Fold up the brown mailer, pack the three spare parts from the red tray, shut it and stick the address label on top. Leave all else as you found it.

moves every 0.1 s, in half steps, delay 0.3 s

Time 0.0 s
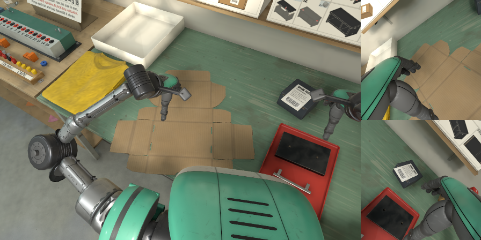C556 R595646345500600500535500593096t515488623i521606624m504606625r487607622l472604602e633636262 L484648366501600501465501406096t515512623i521394624m504394625r488393622l472396602e405645325

hold
B500502499
B498508498
L498500500 B497515496
B495523494
B494530492
B493536490
B492542489
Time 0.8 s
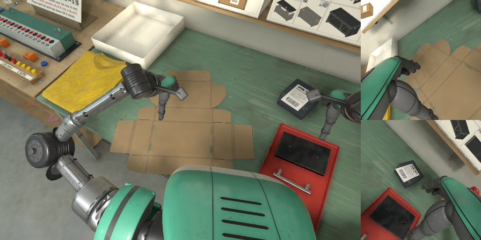C556 R591646345500600500537500593096t515488623i521606624m504606625r487607622l472604602e627636261 L479648368500600501464501407096t515512623i521394624m504394625r488393622l472396602e400645327

R498498500 B490547487
B489551486
B489554486
B489556485
B489557484
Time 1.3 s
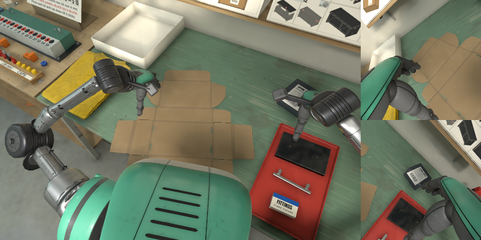C556 R571646345500600500541500591096t515488623i521606624m504606625r487607622l472604602e604636260 L461648373500600501460501408096t515512623i521394624m504394625r488393622l472396602e380645336

B489558484
B489556485
B489554486
B490551486
B491546487
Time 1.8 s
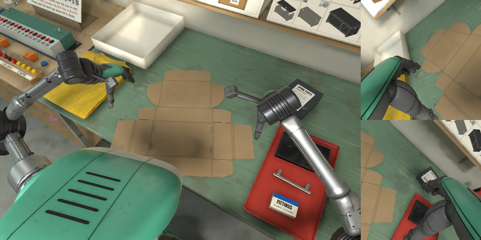C556 R546646347500600500546500589096t515488623i521606624m504606625r487607622l472604602e574636260 L438648381501600501455501411096t515512623i521394624m504394625r488393622l472396602e355645348

B492541489
B493536491
B494529492
B495521494
B497514496
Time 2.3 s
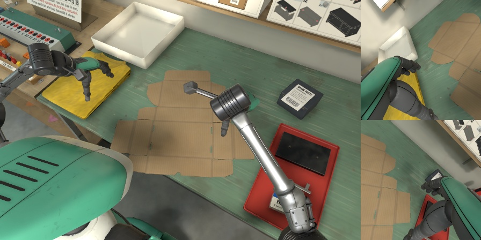C556 R527646349500600500550500587096t515488623i521606624m504606625r487607622l472604602e551636261 L420648388501600500451501413096t515512623i521394624m504394625r488393622l472396602e336645359

B499507498
hold
hold
hold
hold
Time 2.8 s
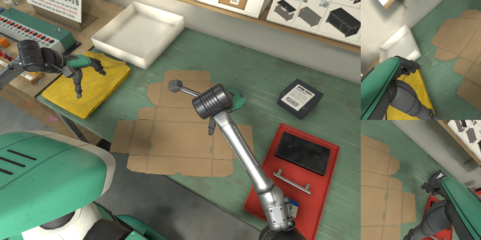C556 R522646350500600500551500586096t515488623i521606624m504606625r487607622l472604602e545636261 L415648390501600500450501414096t515512623i521394624m504394625r488393622l472396602e331645363

hold
hold
hold
R500496498 L500496498
R498484498e498494502 L498484498e504496503
R496466497e494482501 L496468497502500498500e504484501
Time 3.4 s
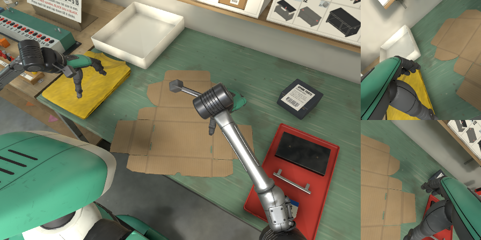C556 R522646350500600500551500586096t515488623i521606624m504606625r487607622l472604602e545636261 L416648390501600501450501414096t515512623i521394624m504394625r488393622l472396602e331645363

R497452495502500498500e492470501 L499456496e508476501
R497452495e492468501 L499454496e514474504
R500460498e492468501 L500458498e510472502
R502470500e492470497 L500468500e505472497
R500468502e493468495 L500468500e503472494
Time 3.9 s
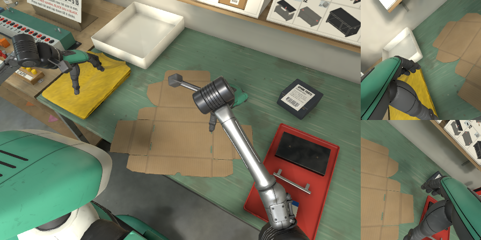C556 R521637349500600501551499586096t515488623i521606624m504606625r487607622l472604602e543630262 L415640389501600502450502414096t515512623i521394624m504394625r488393622l472396602e333640363

R498460500e491460495 L500460500e505466495
R498458500e491456493 L500458500e503462492
R500460500e491456493 L500460498e503462492
R502458500e491456495 L500458500e505462495
R502464502e493460495 L502464502e505468495
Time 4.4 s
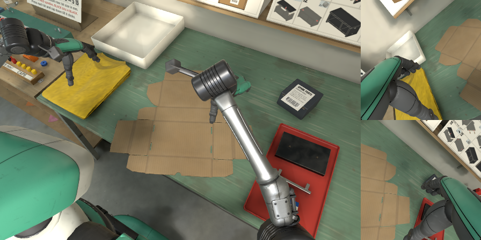C556 R521627349500600501551499586096t515488623i521606624m504606625r487607622l472604602e541620261 L415629390501600501450502414096t515512623i521394624m504394625r488393622l472396602e334632362

R502466502e492462497 L502466502e507470497
R502468502e492466497 L502468502e509474497
R500476502500500502500e492470497 L500476500e507478495
R500486502e495478495 L500486500498500500500e503484494
R502498500498500500500 Le504498499
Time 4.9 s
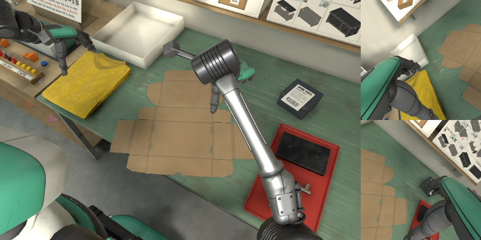C556 R522617350500600501551499586096t515488623i521606624m504606625r487607622l472604602e538609260 L415619390501600501450502414096t515512623i521394624m504394625r488393622l472396602e336623361

L502502502500500502500
hold
hold
hold
hold
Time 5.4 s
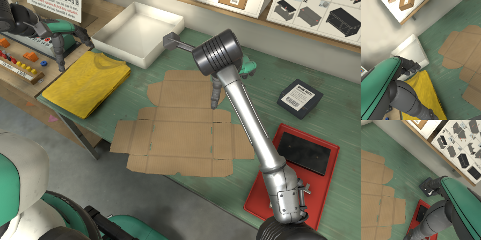C556 R522615350500600499551501586096t515488623i521606624m504606625r487607622l472604602e538607259 L415617390501600500450501414096t515512623i521394624m504394625r488393622l472396602e337622360

Li498500500m500512501r500507501l500501501
Li496500500m500543488r500533498l501518507
L500498500i495500500m501558464r501561474l505549500
Lm502544455r502555453l507563474
Li498500500m502520465r500530452l505543454
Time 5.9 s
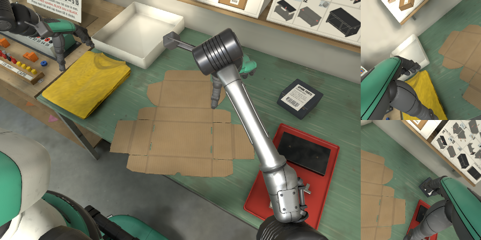C556 R522614350500600500551500586096t515488623i521606624m504606625r487607622l472604602e538607259 L416617390500600501450501414096t515512623i521394624m504396626r488395622l472396602e337622361

Lm501505485r501507470l501516459
Lm500502493l500500480
Lm500501495r501500496l501500497
Rm500499500 Lr500500498l501500498
Ri498500500m500488501r500494501l500499500
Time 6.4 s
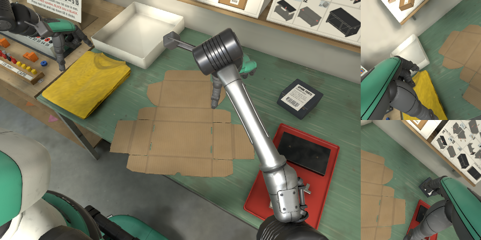C556 R522614350500600500551500586096t515488623i521606624m504606625r487607622l472604602e538607259 L416617390500600501450501414072t515512623i516395624m506456578r490459569l478461563e337622361

Ri496500500m500457488r500467498l502482507
Ri495500500m502442464r502438474l505451500 Ll500500499
Rm502456455r502445453l507438474
Ri498500500m502480465r503469452l505456455
Rl503484459
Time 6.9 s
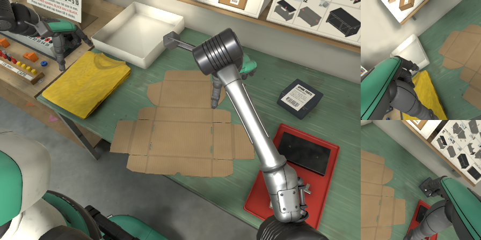C556 R522614350500600500551500586094t515488623i519606624m504589625r487596623l472600604e538607259 L416617390500600501450501414071t515512623i515394624m506457574r490460567l479461560e337622361

Rm500498493r500499491l500499479
Rm500500495l500500494
R498500500m500500497r501500498l501500498
R496500501502500502500
R491502503503502509500r500500498
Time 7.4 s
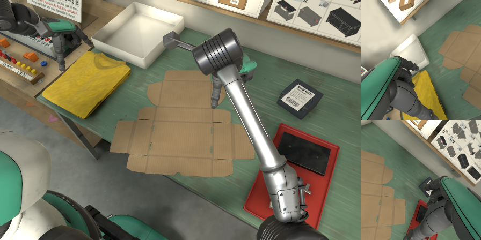C556 R522614350500600500551500586072t515488623i516605624m506543577r490540570l478539561e538607259 L416617390500600501450501414071t515512623i515394624m506457574r490460567l479461560e337622361

R487504504504502515500r500500498
R481504505505504521500
R475504506506506525500r500500498e501502496
R466504509507508531500e504506488
R460502508508510540500r500501499e504508490
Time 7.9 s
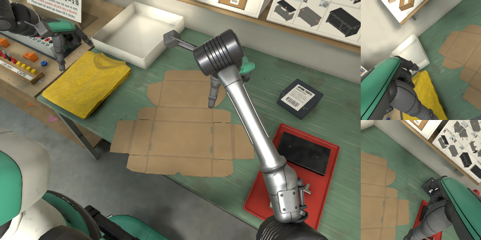C556 R520615351494600501552502586072t515488623i516605624m506544574r490540568l479539560e538608259 L416617390500600501450501414071t515512623i515394624m506457574r490460567l479461560e337622361

R456502509507512548500e503514492
R454494511508514554500e504514488
R450488510507516562500e504516486
R448480508504520567500e504516488
R448470506499522575500e504516484
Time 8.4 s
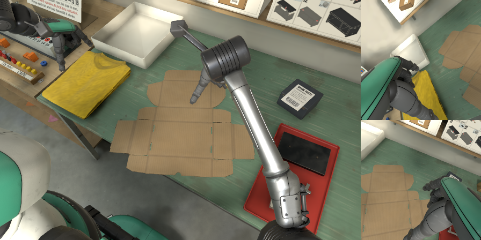C556 R508616354458590511557516581072t515488623i516606624m506544574r490540566l479539560e539610257 L416617390500600501450501414071t515512623i515394624m506457574r490460567l479461560e337621361

R450462507495524582500e502516488
R459452506491526588500e502516486
R467442505485526595500e502516484
R479436505480528602500e503520482
R495428505473528607500e503518480
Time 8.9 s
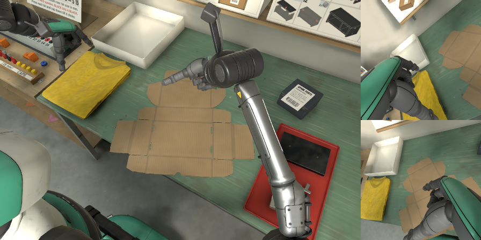C556 R493608357417551524551549571072t515488623i515606624m506544574r490540566l479539560e539614255 L416617390500600500450501414071t515512623i515394624m506457574r490460567l479461560e337621361

R511426506466526612500e503518480
R527426506462522618500e501520480
R547428509457520623500e501518478
R565434510452516628500e502514476
R581446511449512634500e501514478
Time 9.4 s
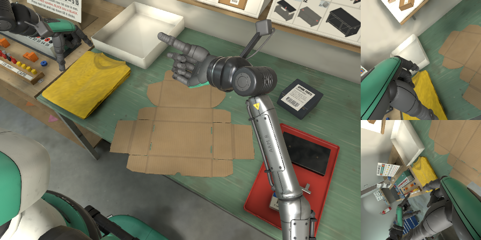C556 R490585360421464550488589544072t515488623i515606624m506544574r490540566l479539560e540619249 L416617390500600501450501414071t515512623i515394624m506457574r490460567l479461560e337621361

R594454510453508636500e500512474
R601468512457508633500e500506472
R605484512460512627500e500498474
R608504511461514623500e500494472
R606526508463516622500e500490472
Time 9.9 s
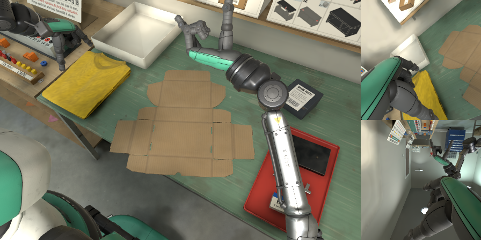C556 R514569364498441581407530520072t515488623i515606624m506544574r490540566l479539560e540621242 L416617390500600501450501414071t515512623i515394624m506457574r490460567l479461560e337621361

R601550503461518619500e500490472
R590574496458518617500e498492471
R577590486458522617500e498492471
R556610476456522615500e498490473
R536624465454524612500e498492475
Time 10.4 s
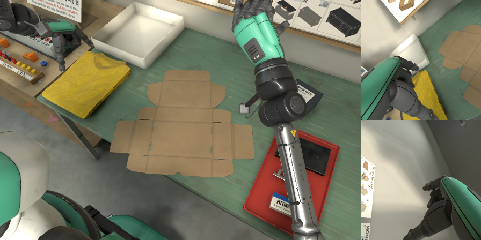C556 R544578366547505588433437539072t515488623i515606624m506544574r490540566l479539560e540619234 L416617390500600501450501414071t515512623i515394624m506457574r490460567l479461560e337621361

R517624456449526605500e497492479
R499630453442522588500
R486630461435506555500e502510516
R483614479436484519500e504528541
R484588498448466494500e503532557
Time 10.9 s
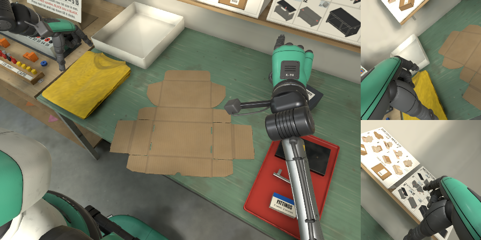C556 R554613356517578560522437575072t515488623i515606624m506544574r490540566l479539560e540617228 L416617390500600501450501414071t515512623i515394624m506457574r490460567l479461560e337621361

R487574506462458484500e500538555
R487566504472454486500e496540550
R486564500478454488500e493542545
R484560498483454491500e490544539
R483560495486454496500e488544537
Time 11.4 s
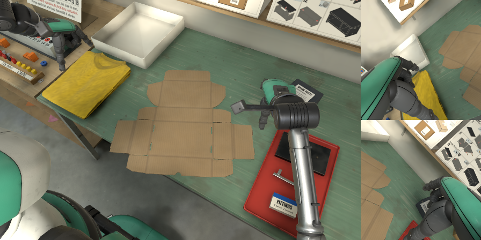C556 R549638351502598521511479597072t515488623i515606624m506544574r490540566l479539560e540624238 L416617390500600501450501414071t515512623i515394624m506457574r490460567l479461560e337621361

R481560495488454498500e485542532
R479556495492454501500e483540530
R479552493496458501500e484538524
R479550491499460504500e483538520
R479546491501464506500e483534518
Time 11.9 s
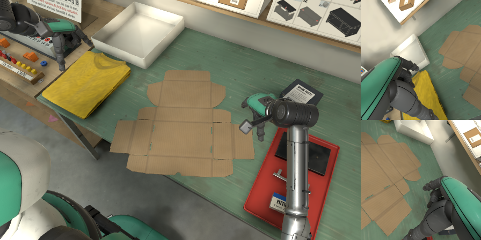C556 R545656350503600506467495594072t515488623i515606624m506544574r490540566l479539560e537635248 L416617390500600501450501414071t515512623i515394624m506457574r490460567l479461560e337621361

R479540491503466507500e483530516
R479538491503470507500e484528514
R481532491503474507500e486524512
R485528492505478507500e486522510
R487524492505482507500e489518506
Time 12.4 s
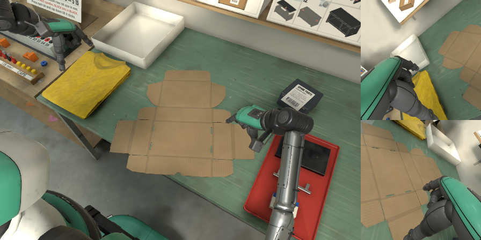C556 R539669348496600506435493576072t515488623i515606624m506544574r490540566l479539560e533645253 L416617390500600501450501414071t515512623i515394624m506457574r490460567l479461560e337621361

R489518494503486505500e491514505
R490512496503490505500
R494508497502492502500
R498504498
hold
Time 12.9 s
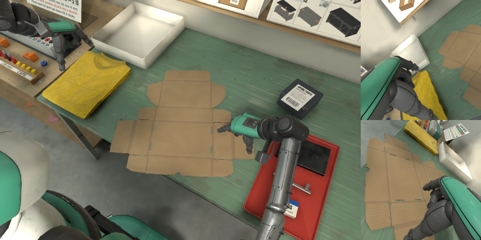C556 R534676346489599509422485560072t515488623i515606624m506544574r490540566l479539560e529651256 L416617390500600501450501414071t515512623i515394624m506457574r490460567l479461560e337622361

hold
Rt500504501i500496501 L519538505503510496500t500496501i500504501
Rt500510501i500491501 L539578510503520494500t500490501i500509501
Rt500511501i500489501 L547594513505524495500t500489501i500511501
Rt500511500 L548592514505526495500t500489500
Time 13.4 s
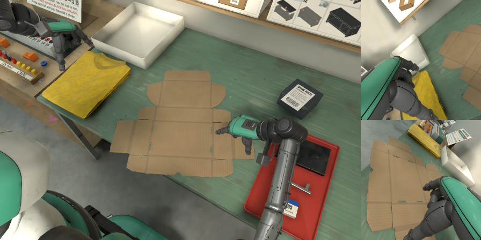C556 R533677345488599509420485558072t515488623i515605624m506544574r490540566l479539560e529651256 L416617390501600501449501414071t515512623i515395624m506457574r490460567l479461560e337621361

Rt500505500i500494500 L547592511505526495500t500495500i500506500
Rt500504499i500495499 L547592511505524493500t500495499i500505499
Rt500509501i500489501m500500499r500500499l500500499 L547592511505524493500t500491501i500511501r500500499l500500499
R498500500t500501500i500499499m501500500r499500500 L549594512505524493500t500499500i500501499
Rt499500499i499501499 L548594514505524493500t499501499i499499499
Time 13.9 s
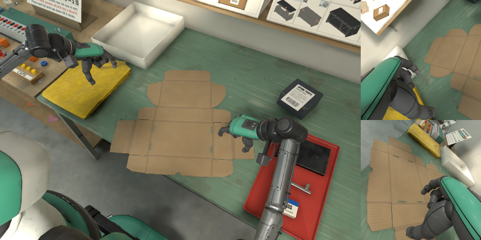C556 R533677345488599509420485558051t515502624i516592625m506544574r490540566l479539560e529651256 L429642394505600504431506428050t515498624i516408625m506457574r490460567l479461560e334630357

R500500500 L547594513505526495500l501500500
L547592513505526495500t499501499e523534497
Rt500499500m499500500 L545586511505522493500t500501500e523532497
L529554507505514495500
hold
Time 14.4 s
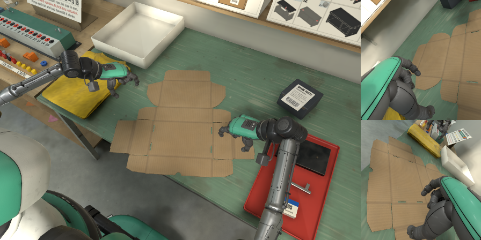C556 R533677345488599509420485558047t515505623i515589624m507544574r490540566l479539559e529651256 L442667398511599506416512446046t515496623i515411624m506457574r490460566l479461559e338641356

hold
hold
hold
hold
R500542502 L500544502
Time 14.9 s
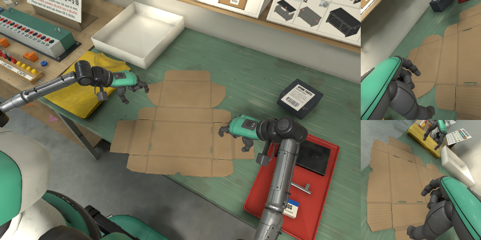C556 R533677345488599509420485558048t515504623i515589624m506543574r490540566l479539559e529651256 L447677399514599507413516454047t515496623i515411624m506457574r490460566l479461559e341645355

R499584504 L499584504
R499596504 L501596504
R499582504 L501582504
R500562500 L500560502
R498540500 L500540500
R498532500 L500534498
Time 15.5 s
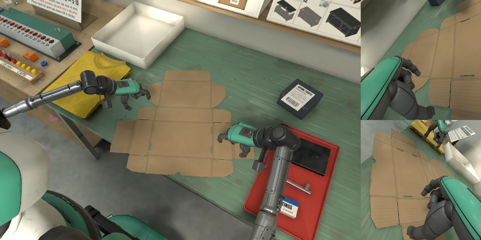C556 R533694346487599509420485558048t515504623i515589624m506543574r490540566l479539559e525656256 L447693401514599507413516454047t515496623i515411624m506457574r490460566l479461559e342651353

R500530500 L498530498
R500518500 L500518500
R500504500 Lt499499500
Rt498501500
hold
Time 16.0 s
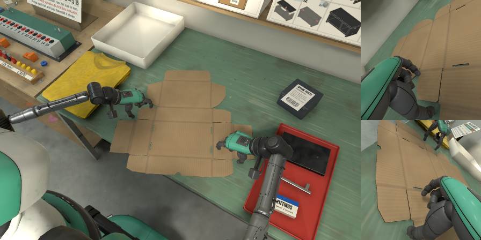C556 R533704346488599509420485558048t515504623i515589624m506543574r490540566l479539559e524658257 L447703401514599507413516454048t515497623i515411624m506457574r490460566l479461559e343654351

hold
R500508502
R500512502
Lt498499499
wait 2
R495508509501500504500t498501499 L507504493t498499500
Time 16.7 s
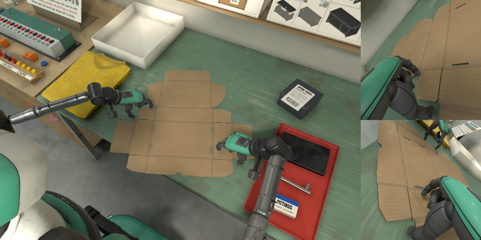C556 R533705346489599509420486558047t514504623i515589624m506543574r490540566l479539559e524659257 L447703401514599507413515454047t515496623i515411624m506457574r490460566l479461559e343654351

R487506518 L513500484
R483504520502502502500 L515498482500502498500
R480500509502504502500t499501500 L512498490500506498500t501500500
R475500492502508502500 L506498501500510500500
R471500475502514502500t499501500 L502498510500514500500
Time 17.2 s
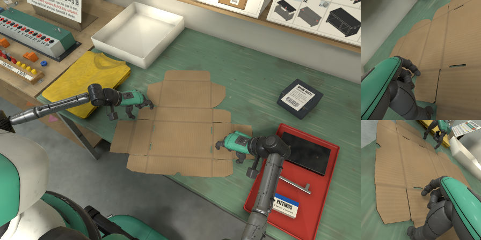C556 R532705348488599509420485559047t513504623i515589624m506543574r490540566l479539559e523659259 L449703398514599507412515454046t512495623i515411624m506457574r490460566l479461559e344655351

R463500464502520502500 L501498518500520500500t501500500
R454502456500524502500 L503500521500524500500t502501501
R450502456500526502500 L505500521500526498500
R448500458500526502500t501499501 L505500521500526498500
R448500460500526502500 L505500519500524500500t500499500
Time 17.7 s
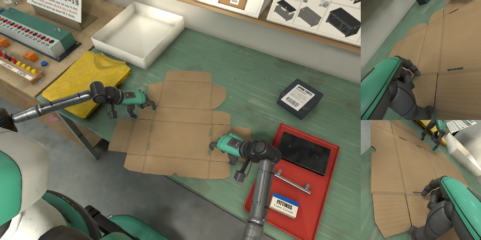C556 R525705345489599510427485567046t511505622i515589624m506543574r490540566l479539559e522662248 L450703400514599505408515464046t513495623i515411624m506457574r490460566l479461559e345653353

R447502461502526500500 L507500517500524500500
R447502461500524500500 L510502516500524500500t499499500
R449500464500522502500 L510500514500522500500
R456502473502518502500 L507500509500518500500
R467500481502514502500e495490469 L505500505500514498500
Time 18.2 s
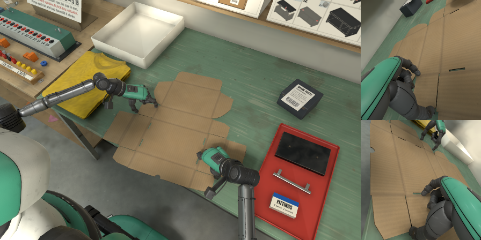C556 R510705333493599513447485584047t510504623i515589624m506543574r490540566l479539559e520663224 L452703405515599501402516489047t514496623i515411624m506457574r490460566l479461559e354653356

R481500489 L504500503
L502500502500502500500
R500502500 Lt500499499
hold
R502500500t503501499i500497496 L498498500t501499498i500503496
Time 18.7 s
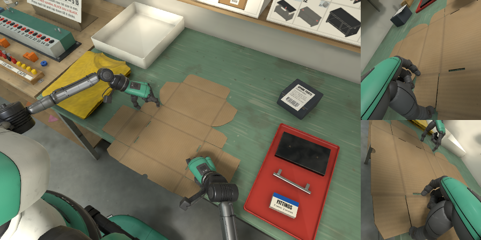C556 R502704328494599515458484589047t510504623i515589624m506543574r490540566l479539559e519661217 L453703407516599499401516502047t514496623i515411624m506457574r490460566l479461559e358653357

R513486494500496500500t504505493i500492487 L492484499500496500500t501495493i500508487
R526472490500492500500t505511484i502489484 L482472499500492500500t502489485i501511484
R541476494t503510485i501494490 L463476492500492500500t501489487i501507490
R554492506498496500500t501503492i501497495 L448492484500496502500t500492497i501505500m500500499r500500499l500500499e441484491
R560502515t500501498i500501500 L438504480500498502500t500500498i500500499m500499500r500500501l500500501e437482486
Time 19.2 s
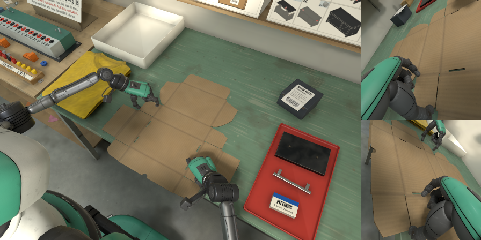C556 R504702327493599514456484588039t514508620i515582616m506543574r490540566l479539559e521658216 L452701407516599500401516500039t515492619i515418616m506457574r490460566l479461559e355652357

R564508518498500500500t500504501i501495498m500500499r500500499 L433510477t500499500i500502499r500500501l500500501
R566510518498500498500t500502499i500499500m501500500r501500500 L431510477500500502500t501489496i502511495m500500498r500500498l500500499
R566512518498500498500t500504499i501495498m500500499r500500499 L431510475t502479494i504520492m500500497l501500497
R566510520496500497500t500500498i499502500m500500501r500500501 L431510475497500504500t500503499i500499499m500500501r500500501l501500500
R562512518t500499499 L434512480t500510499i498489502m500500502r500500502l500500501
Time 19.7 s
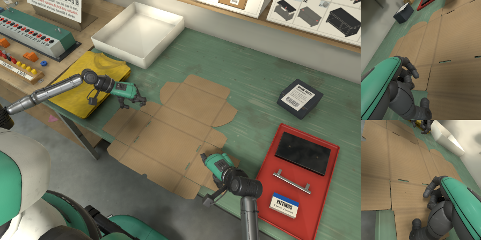C556 R519702329493599513454486588027t516517608i517575607m506544574r490540566l479539559e523658222 L437700402515599501401515497027t516483609i516424609m506456574r490460566l479461560e338647353

R548516505 L451518492
R531522493 L469522505m500500501
R515520492 L485520506
R505516497 L496516501
R500514500 L500516500
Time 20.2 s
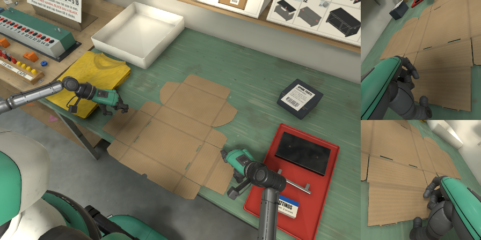C556 R535706332494599511454488588028t516517607i516577607m506543575r490540566l479539559e524660229 L421704398513599500401513496027t517482606i516424607m506456574r490460566l479461559e328643348

R498514502 L502514500
R493508503 L507508497
R489502504 L509502493
R487502506 L511500492
R487502506 L513500494
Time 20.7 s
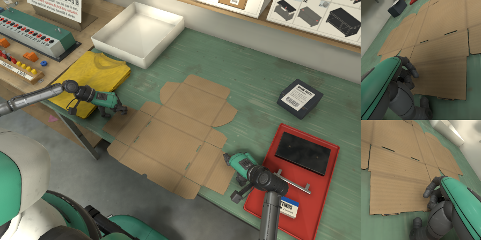C556 R536710332494599511454488588028t516517607i516577607m506543575r490540566l479539559e523661229 L420708399513599500401513497027t516483606i516423607m506456574r490460566l478461559e329644348

R487502508 L513500494
R487500508 L513498492
R487496506t502502499 L511494494t501499500
R491492505t503503499 L511490496t502498499
R493488505t504504498 L509486495t503497499
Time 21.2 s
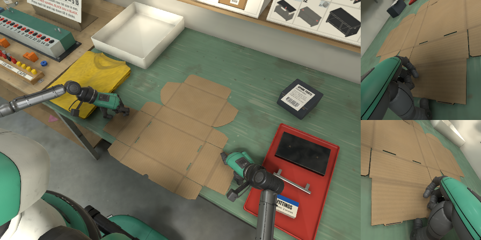C556 R533709333495599511454488588030t514515607i516577607m506543575r490540566l479539559e523661230 L422708397512599500401512497029t515484607i516423607m506456574r490460566l478461559e329645348

R491482505t505504498 L507484495500500500500t504496498
R489478504t505505497 L509480493t505495498
R487476506t506505497 L511476492t506495497
R482472509 L516472490t506495497
R478470511t506505497 L520470489t506495497
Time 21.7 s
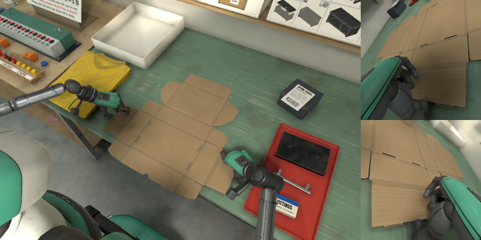C556 R533707334495599510453488588030t513515608i516577607m506543575r490540566l479539559e523661230 L423706397512599500401512497030t513485608i516423607m506456574r490460566l478461559e329644348

R474470514 L524470486t506495497
R469472517t506504497 L529470482
R462476520t506503498 L538474480t506496498
R458484522t505501499 L540484476t505498499
R458494524t504499500 L540494476t503500499
